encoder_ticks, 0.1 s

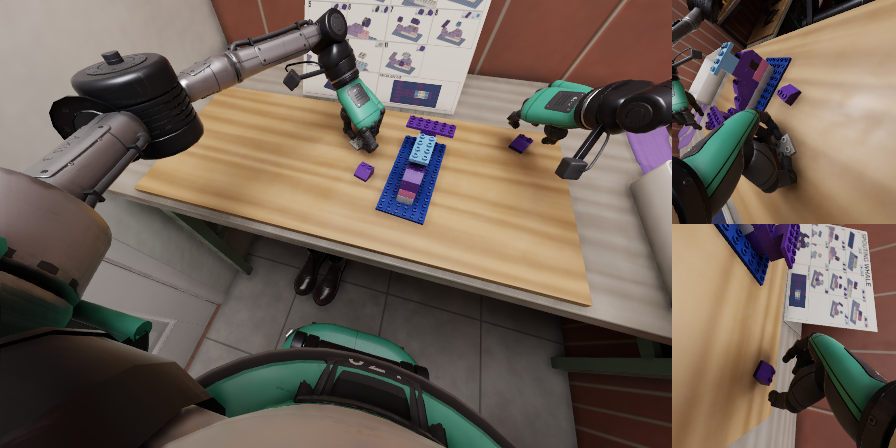R joints 55 54 -46 99 52 -51 -31, 638 -259 62, 50 -33 -80, 56 83 0, 32, tips 15 14 124, 15 79 125, 6 43 74, -10 40 66, -21 39 59. L joints 88 23 -84 53 115 -84 -103, 582 95 12, 13 -2 -99, 59 81 6, 15, tips 17 -27 106, 17 -70 107, 6 -43 69, -10 -41 61, -21 -40 55. Torso joints 209. Base. Camera 140 19 420, 46 16 -87, 25 -97 -4
2677,2664,1525,3177,2635,1470,1696,32,15,14,124,15,79,125,6,43,74,-10,40,66,-21,39,59,3046,2315,1090,2651,3358,1097,876,15,17,-27,106,17,-70,107,6,-43,69,-10,-41,61,-21,-40,55,209,0,0,2048

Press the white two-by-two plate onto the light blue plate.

2678,2664,1525,3177,2634,1470,1696,32,15,14,124,15,80,125,6,43,74,-10,41,66,-21,39,59,3050,2318,1091,2655,3356,1093,880,11,17,-28,106,18,-65,106,6,-43,69,-10,-41,61,-21,-40,55,209,0,0,2048
